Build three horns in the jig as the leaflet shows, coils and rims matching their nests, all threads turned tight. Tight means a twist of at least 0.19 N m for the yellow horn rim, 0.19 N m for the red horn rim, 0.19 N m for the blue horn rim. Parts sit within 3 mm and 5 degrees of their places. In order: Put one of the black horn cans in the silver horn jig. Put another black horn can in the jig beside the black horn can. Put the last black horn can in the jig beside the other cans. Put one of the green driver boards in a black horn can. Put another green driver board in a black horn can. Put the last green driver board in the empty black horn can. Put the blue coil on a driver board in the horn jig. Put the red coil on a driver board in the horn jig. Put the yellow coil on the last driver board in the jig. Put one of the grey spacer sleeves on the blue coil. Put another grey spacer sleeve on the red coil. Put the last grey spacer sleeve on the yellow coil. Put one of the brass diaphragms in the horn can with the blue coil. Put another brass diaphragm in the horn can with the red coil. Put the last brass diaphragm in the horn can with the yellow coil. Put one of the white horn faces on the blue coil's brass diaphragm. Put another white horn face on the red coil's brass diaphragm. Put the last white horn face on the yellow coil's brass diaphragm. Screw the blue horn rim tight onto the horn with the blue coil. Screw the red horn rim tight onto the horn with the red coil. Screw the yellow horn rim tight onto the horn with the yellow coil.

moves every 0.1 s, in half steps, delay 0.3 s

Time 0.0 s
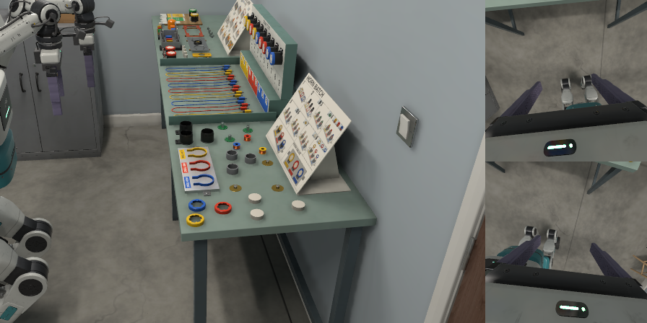C529 R370656599500600500526500403128e321620552 L368672691500600500526500403128e303620725

hold
R500496500 L500496500
R500486500e500486500 L500486500e500486500
R500472500e500470500 L500472500e500470500
R500460500e500460500 L500460500e500460500
R500450500e501456504 L500450500e500458497
R500450500e501456504 L500450500e500458497
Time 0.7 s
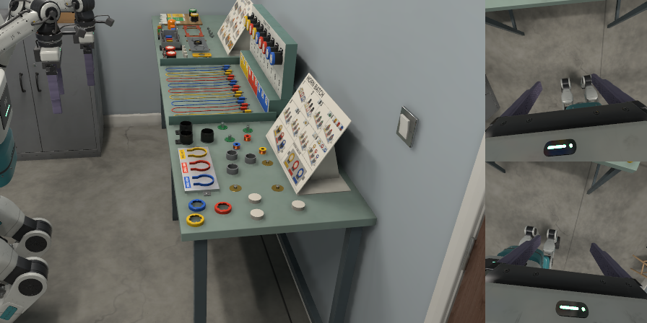C529 R370653599500600500526500403128e321619552 L368669691500600500526500403128e303619725

R498454501e500458503 L500454500e502458499
R500458500e500458500 L500458500e500460500
R500460500e500460500 L500460500e500460500
R500462500e500460500 L500462500e500460500
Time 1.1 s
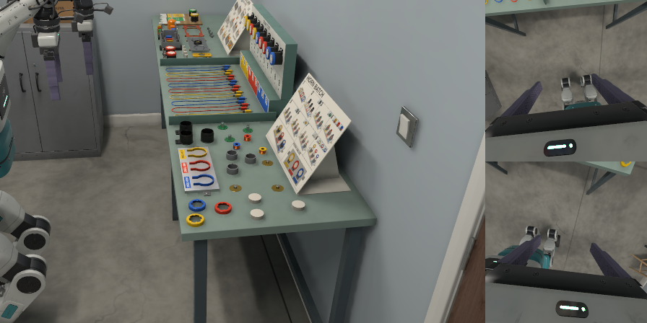C529 R370643599500600500526500403128e321610553 L368659691500600500526500403128e303610725

R500462500e500460500 L500462500e500460500
R500462500e499460498 L500462500e500460500
R500462500e500460497 L500462500e498460501
R500460500e500460500 L500460500e500458500
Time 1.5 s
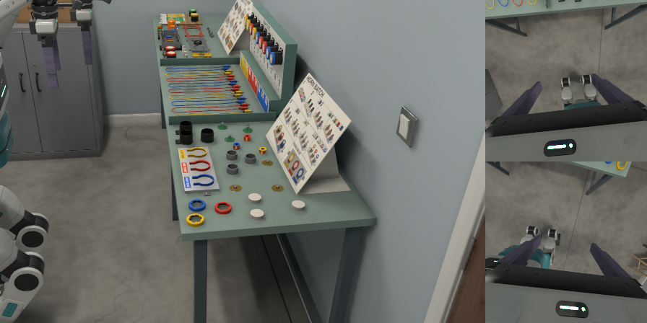C529 R370634599500600500526500403128e321601553 L368650691500600500526500403128e303601725

R500460500e500460500 L500458500e500460500
R500466500e500462497 L500466500e500460503
R500478500e500468493 L500480500e499466506
hold
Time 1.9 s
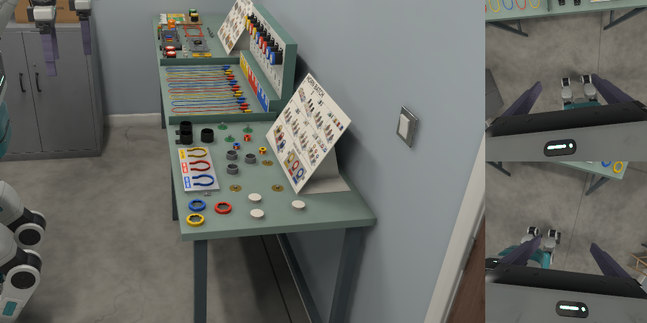C529 R370625599500600500526500403128e321592553 L368641691500600500526500403128e303592725

hold
hold
hold
hold
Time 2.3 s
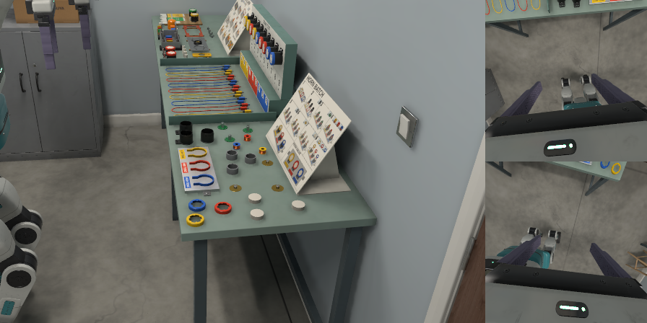C529 R370622599500600500526500403128e321586552 L368638691500600500526500403128e303586725

B501500499
B509500494
B521500485
B534499475
R507502500 L507502500 B546499467
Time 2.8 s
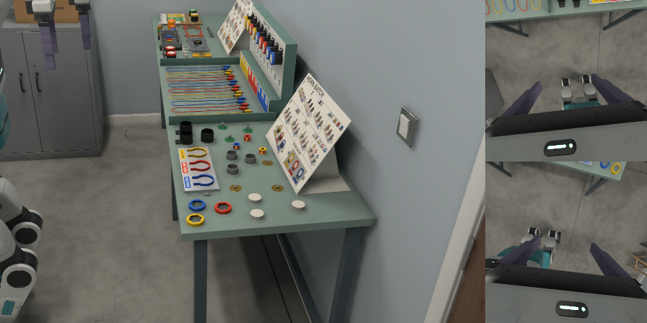C529 R370621599500600500526500403128e321586552 L368637691500600500526500403128e303586725

B554498461
B560498457
B562497455
B562497455
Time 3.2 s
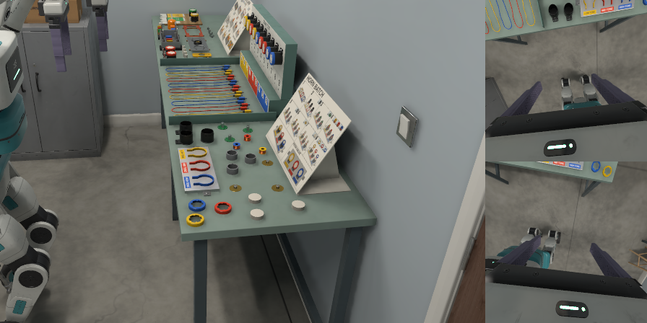C529 R382621595500600500518500402128e328586552 L387637686500600500518500402128e322586726

R499500498 B559498457
B553498462
B544498468
B533499476
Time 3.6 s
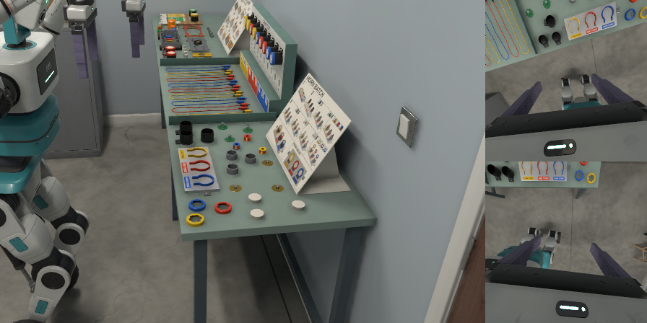C529 R401622585500600500504500400128e341586549 L419637674500600500504500400128e359586723

B521500484
R497498502 L495498504 B509500494
B508500507
B519500523
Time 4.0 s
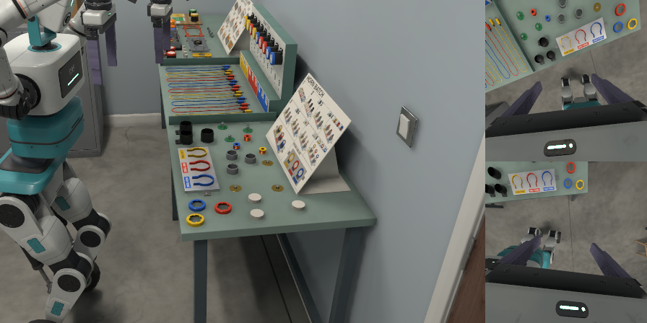C529 R413622577500600500495500400128e351586547 L439637664500600500495500400128e386586717

B534501537
R512504503 B547502549
B555503558
R502500503 L501500504 B560504563
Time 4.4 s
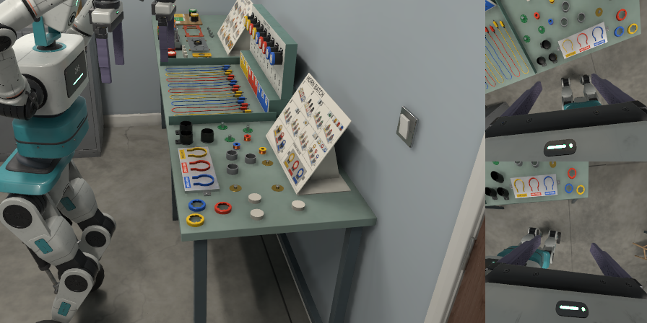C529 R420621580501600500499500400128e358586547 L443637668501600500499500400128e390586718

B560504564
B557503561
B550502553
L496498498 B540502543
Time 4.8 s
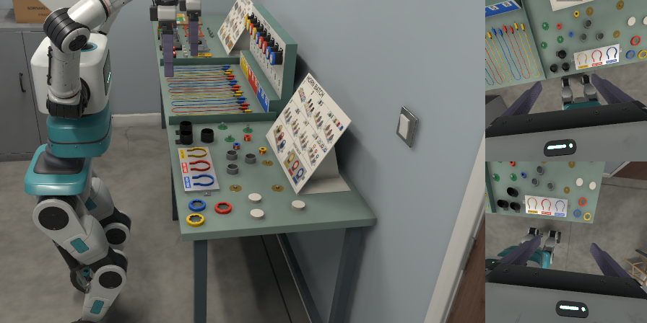C529 R457621598500600500517500401128e398586554 L463637690500600500517500401128e400586729

B527501530
B513500514
R494498495 L496498495
hold
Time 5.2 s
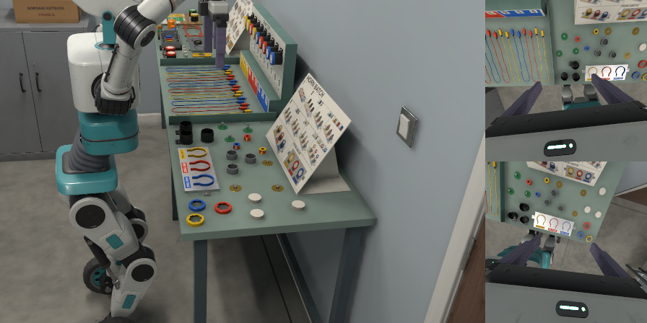C529 R484622619500600500531500405128e435586567 L477638710500600500532500405128e409586740

hold
hold
hold
hold
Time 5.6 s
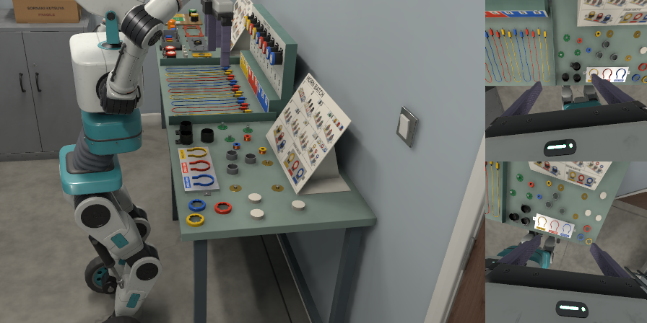C529 R485621620500600500533500405128e440586569 L477637711500600500533500406128e410586741

hold
hold
hold
hold
R499498496502502499500
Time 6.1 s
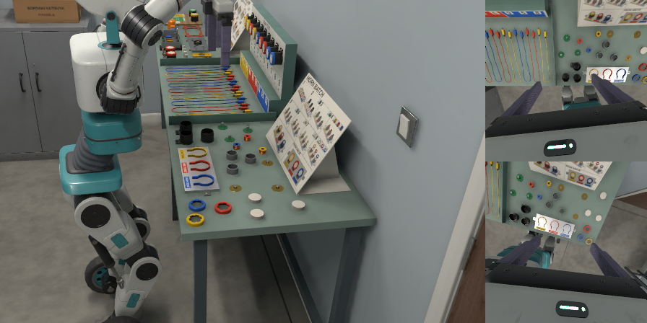C529 R485621620500600500533500405128e440586569 L477637711500600500533500406128e410586741

R500496490503502498500
R499492483505504496500
R500490477505506496500
R498490471506508495500e479506476
R497488467511508494500e471508469
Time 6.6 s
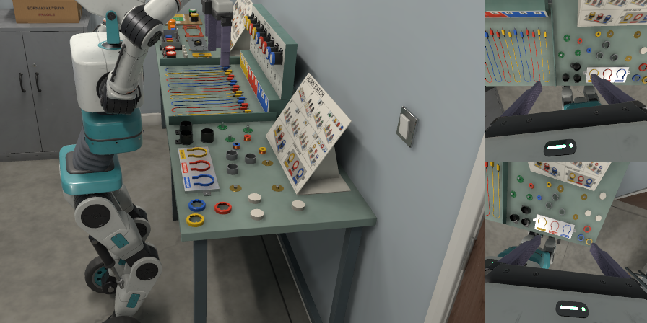C529 R485621619501600501532501405128e440587568 L477637711500600500533500406128e410586741

R495486461512510493500e471514465
R495486456512510493500e470520460
R495488454514510492500e469524456
R494490452517512492500e469530453
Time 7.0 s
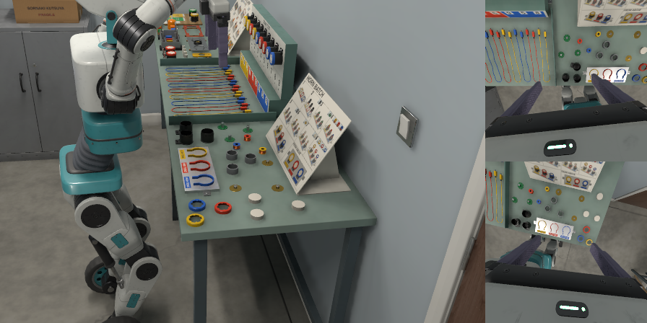C529 R485619613505600507527505404128e435588562 L477637711500600500533500406128e410586741

R492494450520512493500e468536451
R491496449520510493500e470542450
R492498450521508491500e472548451
R492504453522508493500e475554451
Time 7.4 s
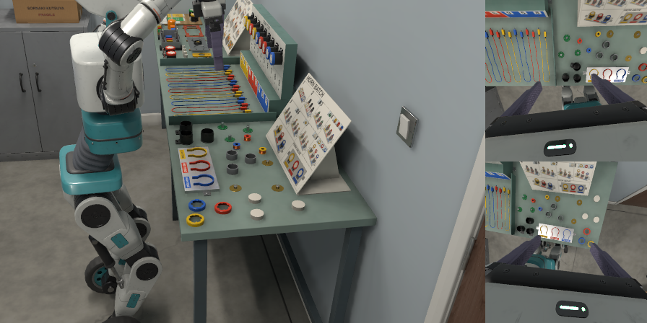C529 R484616603512598518519515403128e429594553 L477637711500600500533500406128e410586741

R491508459525506493500e479560453
R493510465525502493500e486566455
R497514472525500493500e495568461
R498516481525498493500e502572466
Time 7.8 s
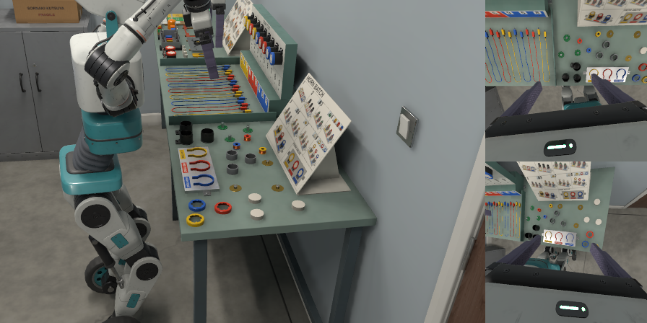C529 R482616593519592533514531406128e422605541 L477637711500600500533500406128e410586741

R501516492525494493500e511572472
R503514500525492493500e519568478
R503512510522488493500
R504510522520484493500
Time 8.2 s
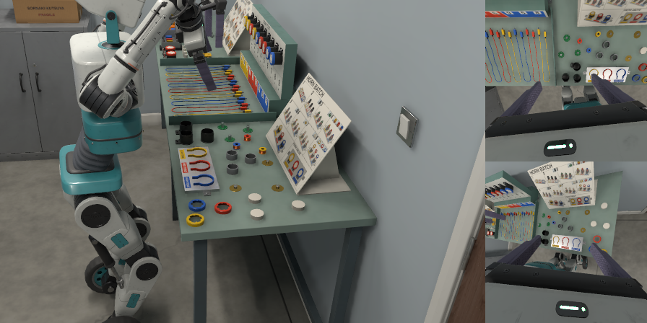C529 R481619586524583551516548414128e421621532 L477637711500600500533500406128e410586741

R505506534520482493500e546558498
R504508542516482495500e550554502
R502514549510482500500e558542511
R504528555502482506500e565532519
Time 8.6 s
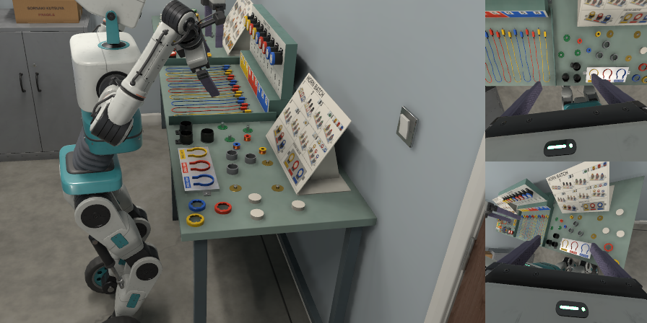C529 R482621589523571567526562426128e428636529 L477637711500600500533500406128e410586741

R506542558494484515500e564524524
R502548559487486520500e563512527 Le500494503
R498546560483488518500e560500530 Le501500502
R494542558479488516500e557492532 Le500506500
